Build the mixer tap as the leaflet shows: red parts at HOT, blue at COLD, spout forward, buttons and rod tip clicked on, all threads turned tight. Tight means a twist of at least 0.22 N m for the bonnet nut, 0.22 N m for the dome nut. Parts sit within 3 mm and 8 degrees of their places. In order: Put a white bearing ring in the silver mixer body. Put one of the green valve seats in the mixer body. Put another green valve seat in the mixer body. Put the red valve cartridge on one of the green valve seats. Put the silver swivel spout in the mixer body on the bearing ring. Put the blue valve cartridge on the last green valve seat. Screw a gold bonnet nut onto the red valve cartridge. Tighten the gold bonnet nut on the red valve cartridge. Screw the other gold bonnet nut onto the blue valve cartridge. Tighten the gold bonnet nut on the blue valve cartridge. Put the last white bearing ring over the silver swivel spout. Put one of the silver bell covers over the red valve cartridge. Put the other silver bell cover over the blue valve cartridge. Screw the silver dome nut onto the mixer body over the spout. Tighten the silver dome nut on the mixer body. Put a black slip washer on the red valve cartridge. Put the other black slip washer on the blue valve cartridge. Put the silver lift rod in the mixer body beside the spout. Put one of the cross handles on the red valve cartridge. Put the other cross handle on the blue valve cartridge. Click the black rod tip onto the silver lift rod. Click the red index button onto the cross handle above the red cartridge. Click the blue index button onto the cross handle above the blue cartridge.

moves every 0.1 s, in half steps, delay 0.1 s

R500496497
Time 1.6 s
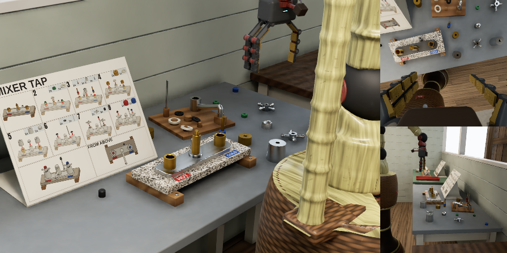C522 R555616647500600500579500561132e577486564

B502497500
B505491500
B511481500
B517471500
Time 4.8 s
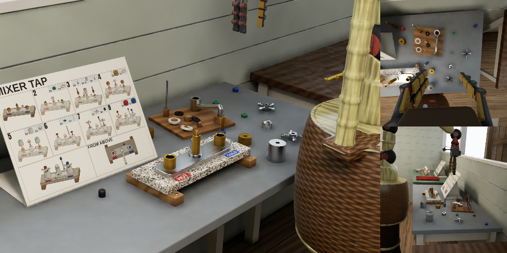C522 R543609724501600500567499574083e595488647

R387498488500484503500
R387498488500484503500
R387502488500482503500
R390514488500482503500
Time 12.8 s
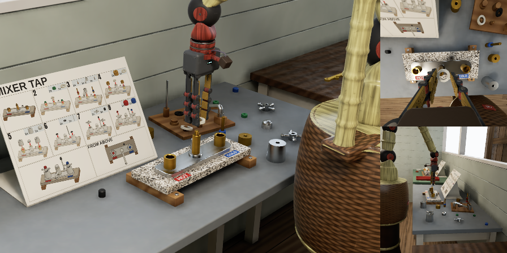C522 R509650642499600500567500575035e570497626

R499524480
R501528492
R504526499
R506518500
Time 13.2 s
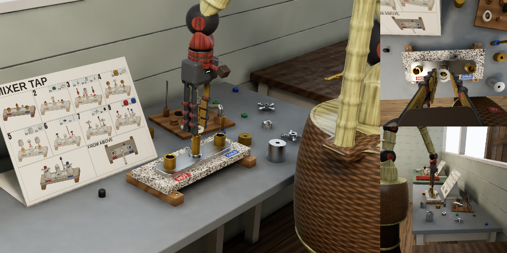C522 R508656639500600500566500575035e566500625

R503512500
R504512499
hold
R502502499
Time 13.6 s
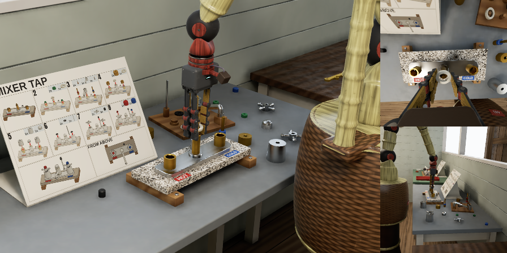C522 R509659639499600500567500575034e564502626

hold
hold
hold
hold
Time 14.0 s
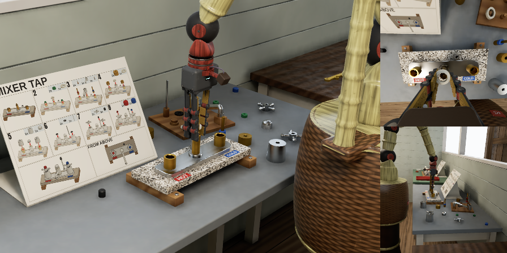C522 R508660639499600500567500575029e563502626

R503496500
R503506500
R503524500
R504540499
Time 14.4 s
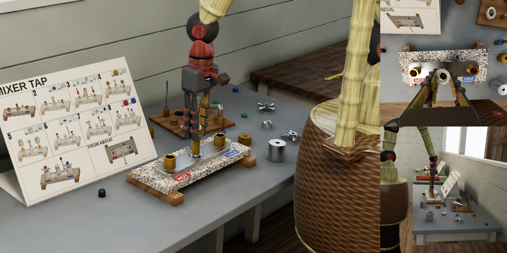C522 R509661639499600500567500575028e563502626

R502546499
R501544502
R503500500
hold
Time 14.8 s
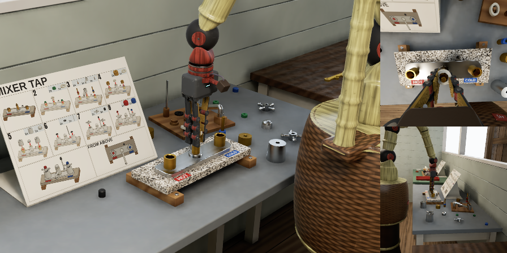C522 R509664639500600500567500575021e560505627

hold
hold
hold
hold
R503498500500500500526
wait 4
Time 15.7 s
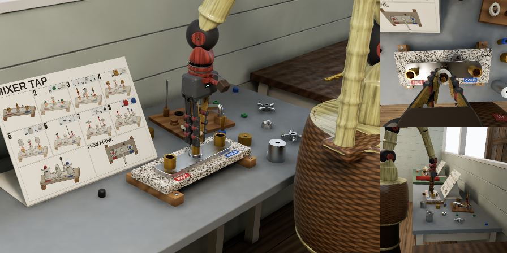C522 R509665639500600500567500575021e560505627

hold
hold
hold
hold
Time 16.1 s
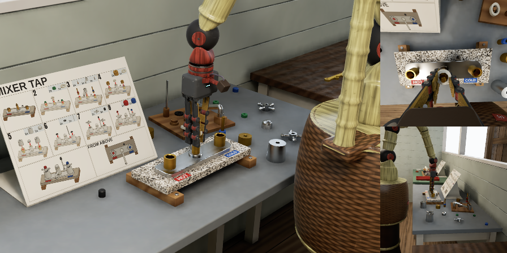C522 R509665639499600500567501575026e560505627

hold
hold
hold
hold
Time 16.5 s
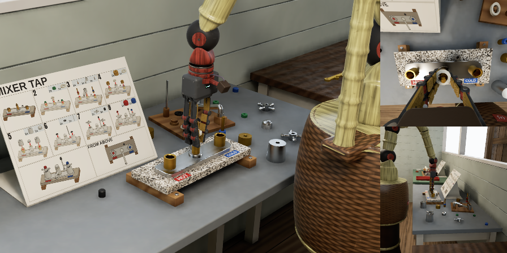C522 R509665639499600500566501575040e560505627

hold
hold
R499496498
hold
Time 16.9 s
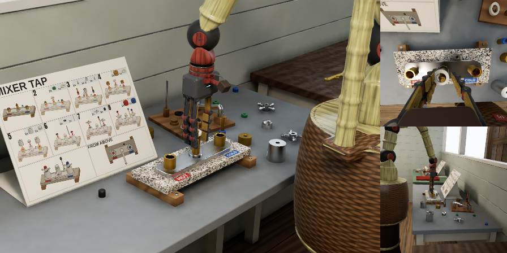C522 R509665639499600500567500575046e560505627

hold
R500496500500500500512
hold
hold
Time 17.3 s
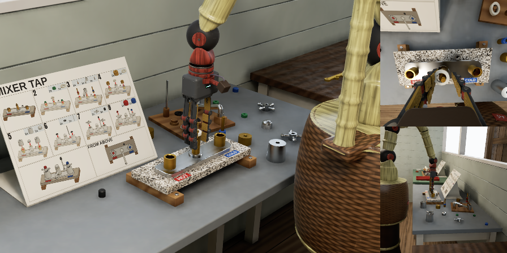C522 R509665639500600500566500575046e560505627

hold
hold
hold
hold
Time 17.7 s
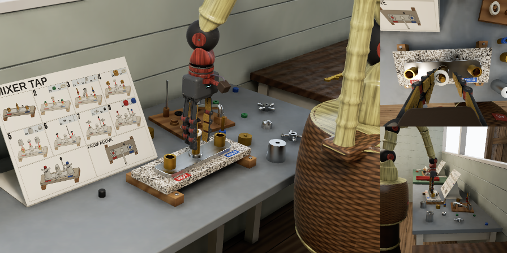C522 R510665639500600500566500575054e560505627

hold
R496494498501500502493
hold
R497496500
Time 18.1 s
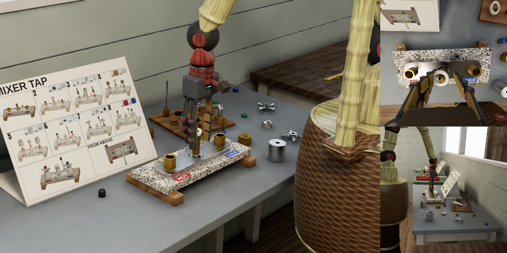C522 R509665639500600500567500575056e560505627

hold
R497498500
R500500500
hold
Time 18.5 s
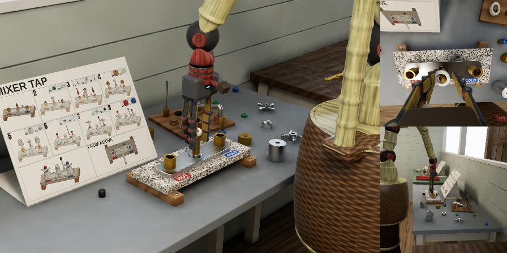C522 R509665639500600500566500575050e559505627

R501500502
hold
hold
R501500502499500498515
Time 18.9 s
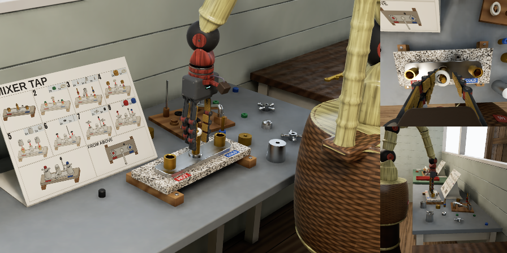C522 R509665639499600500566500575050e559505627

hold
hold
hold
hold
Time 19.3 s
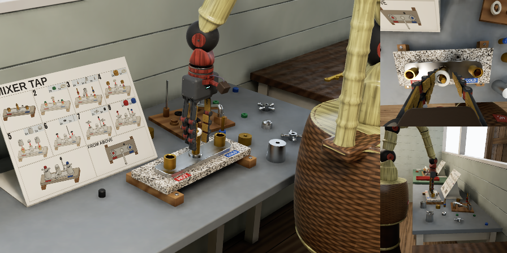C522 R509666639500600499566501575052e559506627

hold
hold
hold
hold
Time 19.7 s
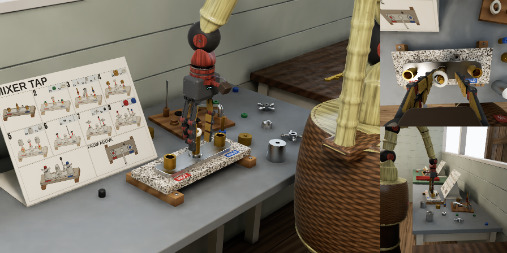C522 R510666640499600499567501575064e559506627

hold
hold
hold
hold
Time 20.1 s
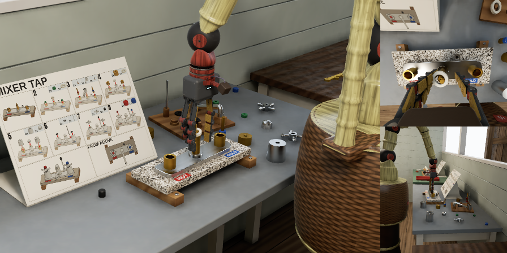C522 R510666639500600499567501575064e559506627

R496494498503500500513
hold
hold
R496494498500500500500
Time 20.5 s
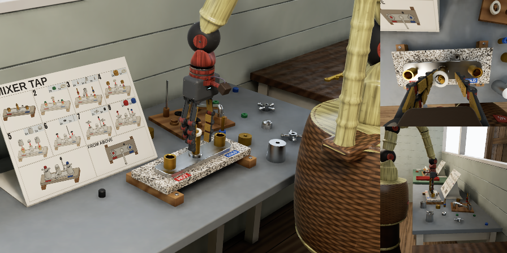C522 R510666639499600500567500575065e559506627

hold
hold
hold
hold
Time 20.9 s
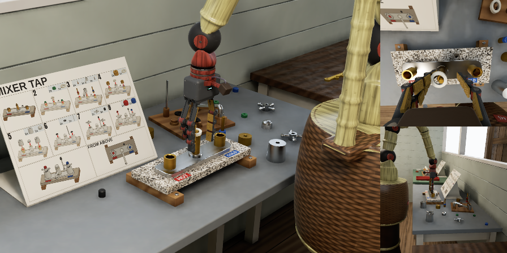C522 R510667639500600499567501574075e559506627

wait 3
R492494496
R492498496
R493500498
R493502498
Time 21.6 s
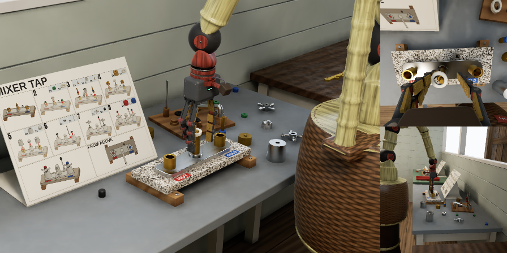C522 R510667639499600499567501574075e559506627

R493504498
R494506500
R496506501
R497506503
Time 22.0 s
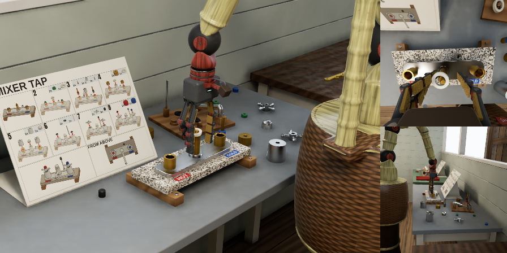C522 R509668639499600499567502575076e558507627

R501506502
hold
hold
hold
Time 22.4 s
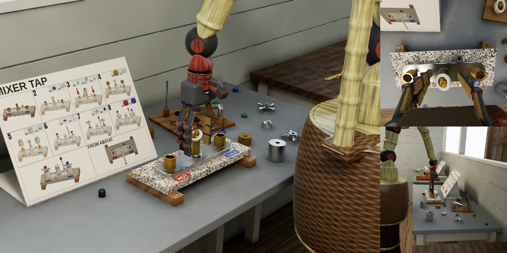C522 R508669639500600500567500575079e557508627

hold
hold
R503494500503500495476
R503488500507500486500
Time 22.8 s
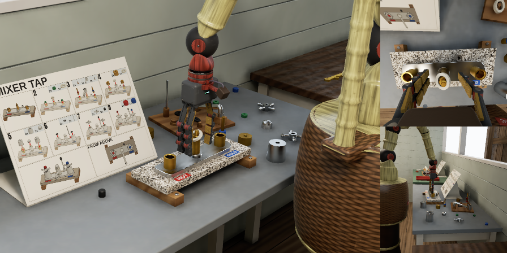C522 R509669639500600500567500575080e557508627

R503484500510500481500
R503482500515500477500
R503482500518500474500
R500480500518500472500
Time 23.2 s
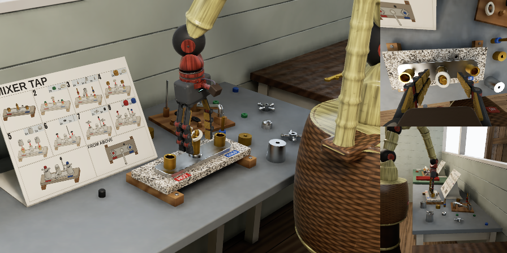C522 R509666639514599508565484574074e554509625

R499478498518500469500
R496480498518500469500
R493482495518500472500
R495484494518500474500
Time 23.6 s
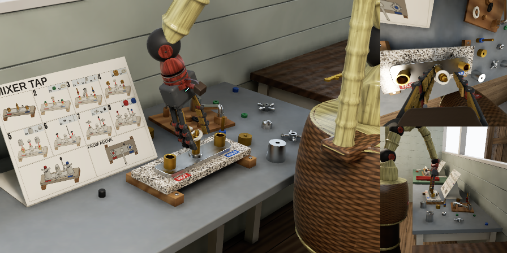C522 R508663639535592520560462570056e546513620

R496486495514500480500
R497490497510500484500
R500492497507500489500
R502494499504500492500
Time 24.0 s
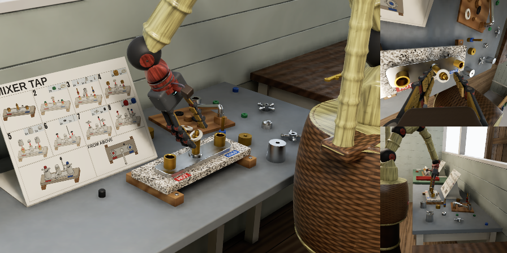C522 R507661638547584528554448566056e539519616

R502496499
R503498500502500499500
hold
hold
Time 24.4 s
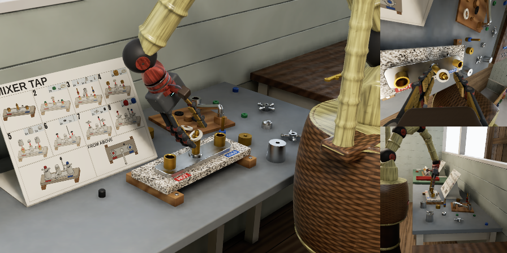C522 R506661638549582529552445565056e537521615

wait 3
R502498499500500500460
R499498498500500500460
R500498500500500500460
hold
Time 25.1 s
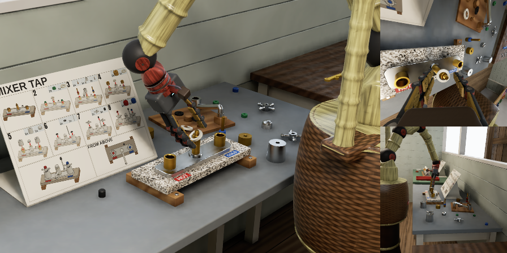C522 R506661638549582529552445565055e536521615

R504498499498500501460
R504496499498500501460
R503496500500500500490
R503496500500500500490
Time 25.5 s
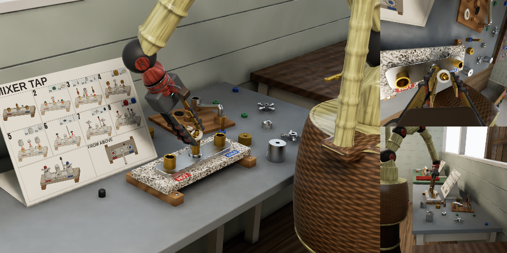C522 R506661638549582529552446566036e537521615

R503498500500500500490
hold
hold
hold
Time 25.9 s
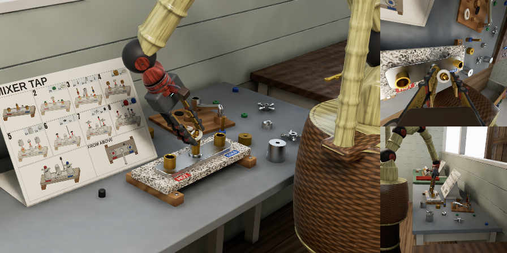C522 R506661638549582529552446566035e536521615

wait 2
R504494499498500507500
R504492499493500514500
R506490500490500519500
R507490502485500523500
R508488504484500527500
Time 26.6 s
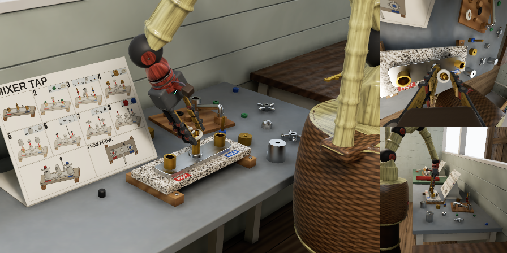C522 R506660638543587526556452568035e541517617

R508488504482500528500
R510488502481500530500
R508488501481500530500
R508488504482500528500
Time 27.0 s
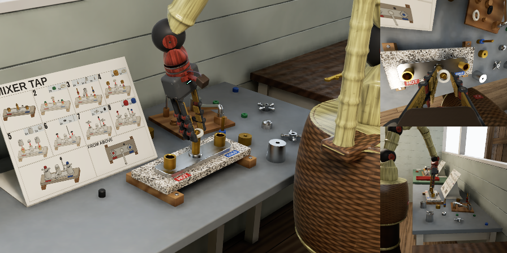C522 R507659638524596515563473573035e552508621

R507490502485500526500
R507492502487500522500
R506492500490500516500
R504494502493500511500
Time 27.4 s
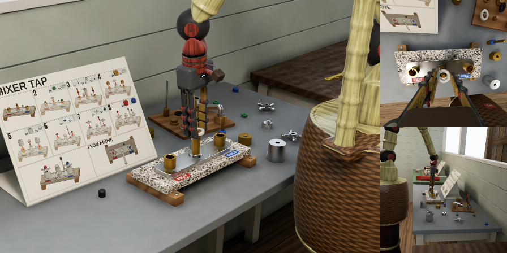C522 R508657639506600504566493574035e562502624

R504494502495500507500
hold
R503496500
hold
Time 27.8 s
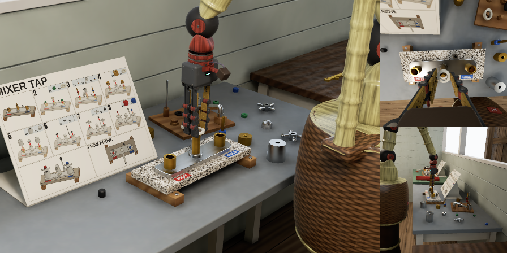C522 R509657639500600500567500575035e565501626

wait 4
R500498500
R499500498
R500502500
R503504500
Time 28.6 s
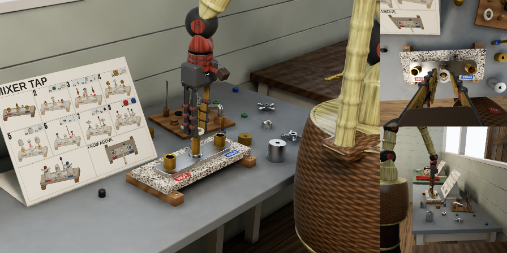C522 R508657639501600500567500575035e564501626

R503504500
R503504500
R504502499
R504502499
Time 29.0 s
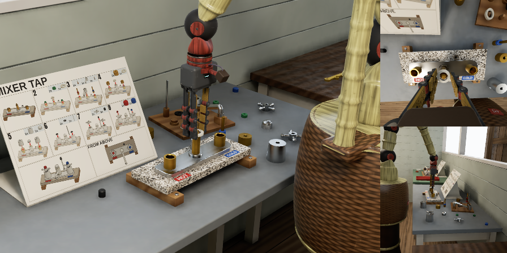C522 R508659639500600500567500575035e563502626

R503502497
R502504499
R503504500
R503504500
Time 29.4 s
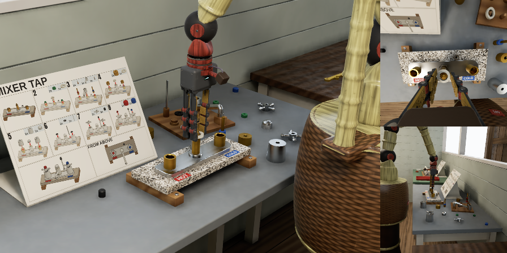C522 R508660639501600500567500575035e563503626

hold
hold
hold
R504508499
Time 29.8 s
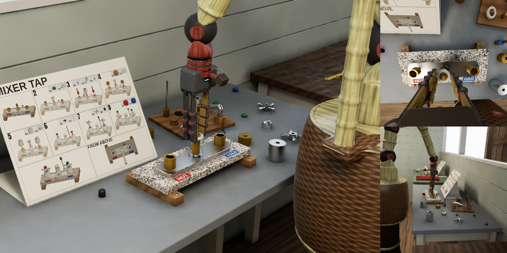C522 R508661639501600500567500575035e562503626

R503522500
R503530500
R503530500
R503526500
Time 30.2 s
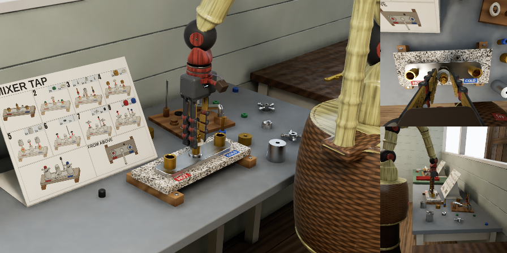C522 R508666639501600500567499575035e559506627

R503524500
R504520499
R504514499
hold
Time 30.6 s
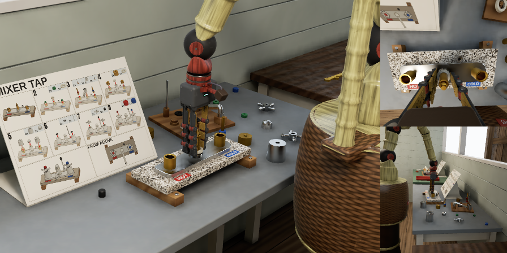C522 R508671639501600500567500575035e555509628

hold
hold
R503496500500500500511
hold
hold
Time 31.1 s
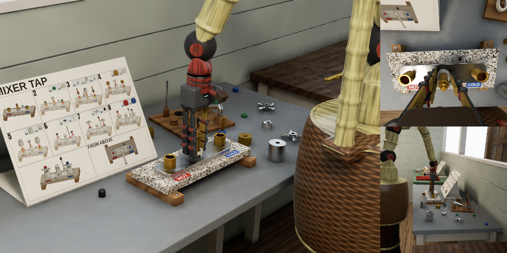C522 R508672639501600500567500575035e555510628

hold
hold
R502498499
hold
hold
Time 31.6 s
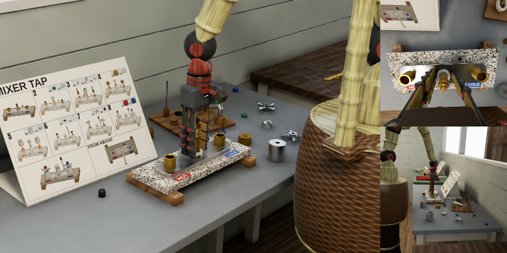C522 R508672639501600500567500575046e555510628

R503496500
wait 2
R503474500
R503446500
R502414499
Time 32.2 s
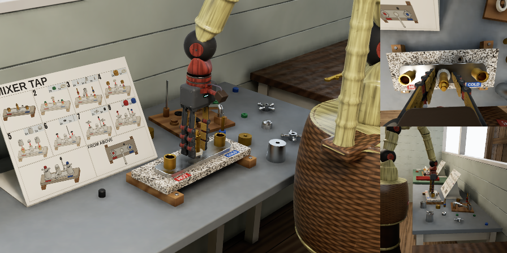C522 R508671639501600500567499575046e556509628

R504396499
R500382500
R504384507
R517416541
